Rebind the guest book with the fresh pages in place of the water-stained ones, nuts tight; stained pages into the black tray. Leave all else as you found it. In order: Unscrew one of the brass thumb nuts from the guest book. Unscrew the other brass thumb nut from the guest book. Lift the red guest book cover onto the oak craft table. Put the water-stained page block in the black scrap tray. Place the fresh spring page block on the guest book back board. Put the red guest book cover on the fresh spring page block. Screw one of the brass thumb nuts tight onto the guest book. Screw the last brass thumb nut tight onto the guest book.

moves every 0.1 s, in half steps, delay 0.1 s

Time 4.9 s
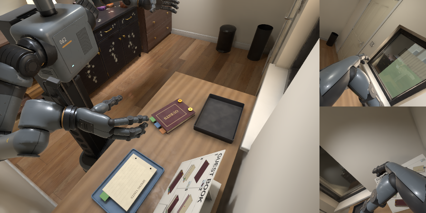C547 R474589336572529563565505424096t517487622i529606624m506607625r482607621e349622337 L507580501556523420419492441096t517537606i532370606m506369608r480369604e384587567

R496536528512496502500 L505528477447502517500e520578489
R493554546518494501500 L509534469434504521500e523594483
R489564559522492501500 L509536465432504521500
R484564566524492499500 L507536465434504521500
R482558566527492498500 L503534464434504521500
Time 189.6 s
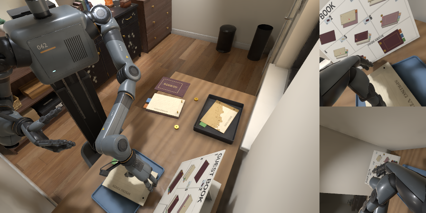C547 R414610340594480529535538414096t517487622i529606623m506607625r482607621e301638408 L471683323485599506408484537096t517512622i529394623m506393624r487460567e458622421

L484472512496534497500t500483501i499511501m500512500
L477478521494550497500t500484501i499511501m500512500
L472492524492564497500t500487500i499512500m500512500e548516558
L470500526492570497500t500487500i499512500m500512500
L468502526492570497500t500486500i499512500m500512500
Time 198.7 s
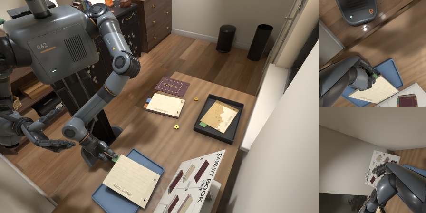C547 R414610340594480529535538414096t517487622i529606623m506607625r482607621e301638408 L441681350589518458516402493000t517450620i525435624m506434623r487459558e461601408

L500466500490500482500
L500466500492500483500
L500470502492500483500
L498482502494500489500
hold
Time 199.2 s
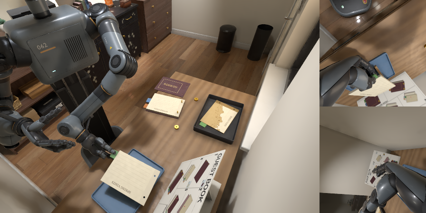C547 R414610340594480529535538414096t517487622i529606623m506607625r482607621e301638408 L441673351590502457502400500000t517451620i525436624m506434623r487458556e458599406

L500498500
hold
L501498504
L504496527
L505494549498502498500
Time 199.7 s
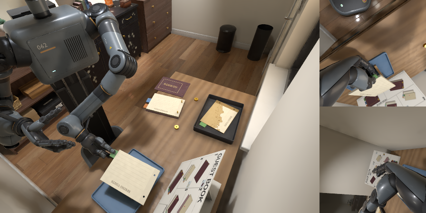C547 R414610340594480529535538414096t517487622i529606623m506607625r482607621e301638408 L441672351590501457501400500000t517451620i525436624m506434623r487458556e458598406

L508492560498504498500
L507490562498506498500
L507492562
L508492560500504500500
L508492560500504500500
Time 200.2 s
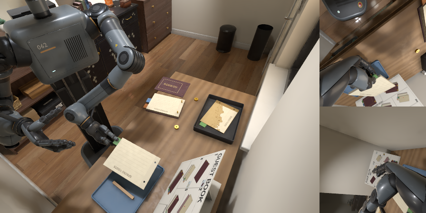C547 R414610340594480529535538414096t517487622i529606623m506607625r482607621e301638408 L442670367588500453501400500000t517451620i525436624m506434623r487458556e466596410

L506492555498504498500
L503496535
L500498512
Lt508470480r500499500
hold
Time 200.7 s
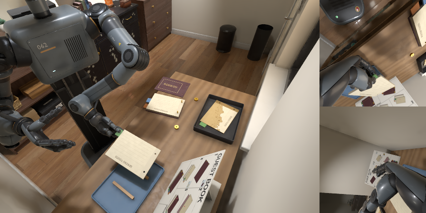C547 R414610340594480529535538414096t517487622i529606623m506607625r482607621e301638408 L443669376587500451501400500000t517451620i525436624m506434623r487458556e471595412

hold
Le515530522
L498498498e524562546
L500498498498500500500e524576560
L500498498e515576563
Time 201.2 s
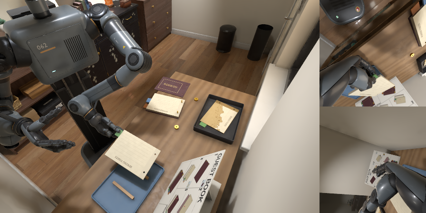C547 R414610340594480529535538414096t517487622i529606623m506607625r482607621e301638408 L443669376587501451501400500000t517451620i525436624m506434623r486457556e473602417

Le507576564
L498498500e499574564
L498498498e491570563
L498498498496500499500e483566564
Le477564563
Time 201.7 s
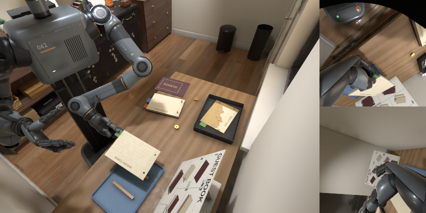C547 R414610340594480529535538414096t517487622i529606623m506607625r482607621e301638408 L444669376587501451501400500000t517451620i525436624m506434623r486457556e474622434

L498498500e470562564
L500498498e465558564
Le457552562
L498498500e451550560
L498498500e452542554
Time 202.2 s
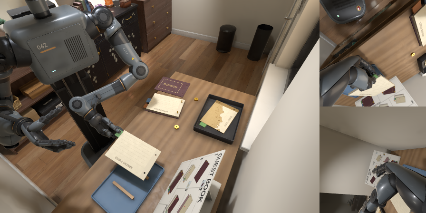C547 R414610340594480529535538414096t517487622i529606623m506607625r482607621e301638408 L444669376588501452501400500000t517451620i525436624m506434623r486457556e465638451

L500498500e469524532
hold
hold
hold
hold
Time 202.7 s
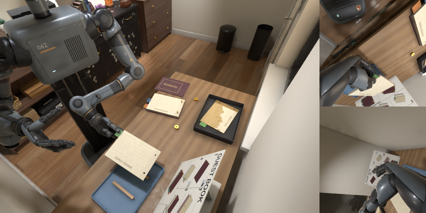C547 R414610340594480529535538414096t517487622i529606623m506607625r482607621e301638408 L443669376587501451501400500000t517451620i525436624m506434623r486457556e458643458

B500500502
B500500512
L500500500498500500500 B500500527
R502500500 B500500544
R504500503 L504500503 B500500556
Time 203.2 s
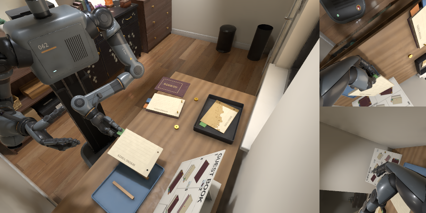C547 R419610342592480533539538416096t517487622i529606623m506607625r482607621e303638406 L447669379590501456501400500000t517451620i525436624m506434623r486457556e458643461

R504500503 B500500565
B500500571
B500500574
R500498502 B500500575
B500500571
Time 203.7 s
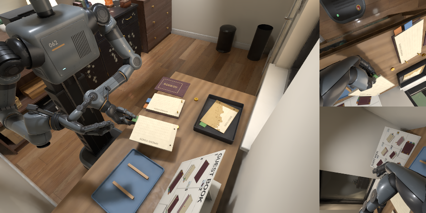C547 R444610357581480555558538428096t517487622i529606623m506607625r482607621e315638390 L462669400598501479501400500000t517451620i525436624m506434623r486457556e453643481

B500500565
R500500500 B500500554
B500500542
R498500498 B500500528
R496500497 B500500513
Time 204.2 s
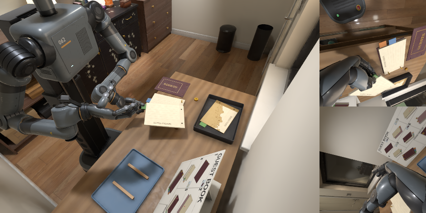C547 R462610374568480571572538442096t517487622i529606623m506607625r482607621e330638378 L470669419600501500501400500000t517451620i525436624m506434623r486457556e444643498

R496500497 L498498498
hold
hold
R500500500 L500500500
hold
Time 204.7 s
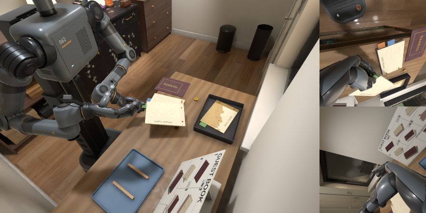C547 R462610374567480571573538443096t517487622i529606623m506607625r482607621e331638377 L470669420600501501501400500000t517451620i525436624m506434623r486457556e443643499

hold
L493506521508508489500
L485514544513516478500
L487518565513518478500
L493518574509518483500
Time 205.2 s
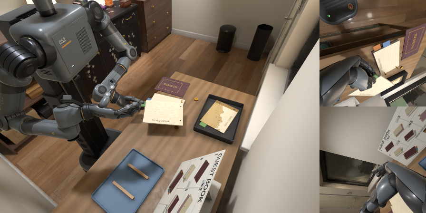C547 R462610374567480571573538442096t517487622i529606623m506607625r482607621e331638377 L468671426599492493491401494000t517451620i525436624m506434623r486457556e444642503

L498518583503516490500t509470480i498520492m500515495
L502516587501516496500
L501514589498516502500
L501514591493514505500
L499514591489512508500
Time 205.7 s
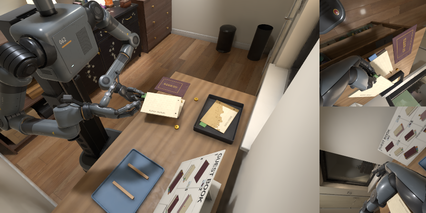C547 R463610374567480571573538442096t517487622i529606623m506607625r482607621e331638377 L468675448597488477487401494000t519451620i525436624m506435623r486457556e448632527

L499512589484512512500e505414588
L497512589482512516500e502402581
L498510583484510516500
L498506552489506508500
hold
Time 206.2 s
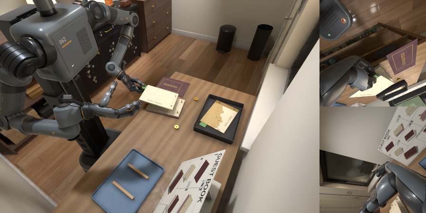C547 R463610375567480571573538442096t517487622i529606623m506607625r482607621e331638377 L468678471595497468500400508000t519451620i525436624m506435623r486457556e448609549

hold
hold
hold
hold
L513502492503502496500
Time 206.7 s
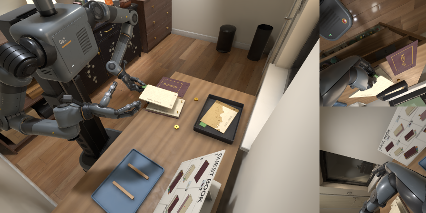C547 R463610374567480571573538442096t517487622i529606623m506607625r482607621e331638377 L468678471594497467500400510000t519451620i525436624m506435623r486457556e448606551

L525506481505504493500
L531508478505504491500
L531508480505504493500
L531508484
L528508488
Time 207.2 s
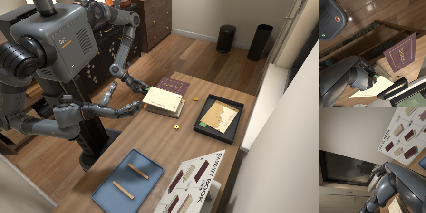C547 R463610374567480571573538442096t517487622i529606623m506607625r482607621e331638377 L475680466593494464495400505000t519451620i525436624m506435623r486457556e450609548

L517504494
Lt506469480m500513494
L500498500
hold
hold
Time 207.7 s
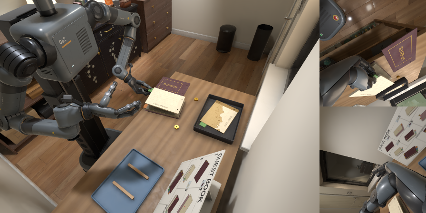C547 R463610374567480571573538442096t517487622i529606623m506607625r482607621e331638377 L478681465593494464495400505000t518452621i525436624m506435623r486457556e451609547

L498502498498498500500
L498504498
L500506500498498500500
L500506500
L500506500
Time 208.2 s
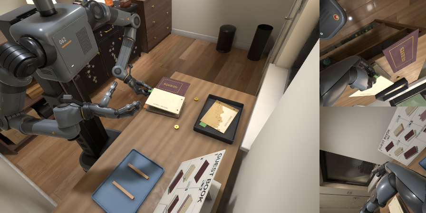C547 R463610374567480571573538442096t517487622i529606623m506607625r482607621e331638377 L478682465594494466495400506000t518452621i525436624m506435623r486457556e451610546

L500506500
L500508500
L498506500
L498504500
L500504500500500502500
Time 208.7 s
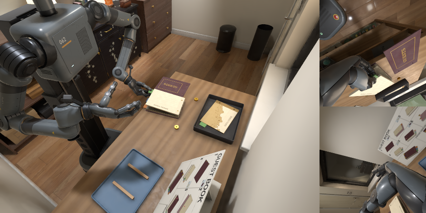C547 R463610374567480571573538442096t517487622i529606623m506607625r482607621e331638377 L478684465594494466495400506000t518452621i525436624m506435623r486457556e451611546

L500506500
L500506500
L500508500500500502500
L500506500
L500504500
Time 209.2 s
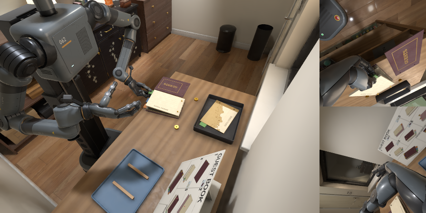C547 R463610374567480571573538442096t517487622i529606623m506607625r482607621e331638377 L478686465594496466497400505000t518452621i525436624m506435623r486457556e451612545

L500502500500500500500
hold
hold
L500498500500500500500t506476485i499515494m500510496
Lt502491496i500505499m500504499
L500500500t500501500i500499500m500499500
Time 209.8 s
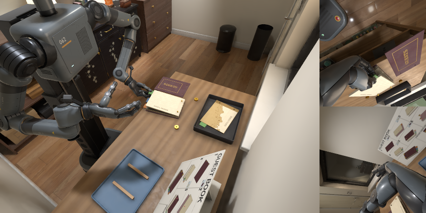C547 R463610374567480571573538442096t517487622i529606623m506607625r482607621e331638377 L478686465594496466498400505000t518452621i525436624m506435623r486457556e451612545

Lt500501500i500499500m500499500
Lt500501500i500498500m500498500
Lt500502500i500498500m500498500
Lt500508500i501494500m500494500r500501502
Lt500517502i501492501m500492501r500501505
Lt499517502i501492500m500492501r500501505
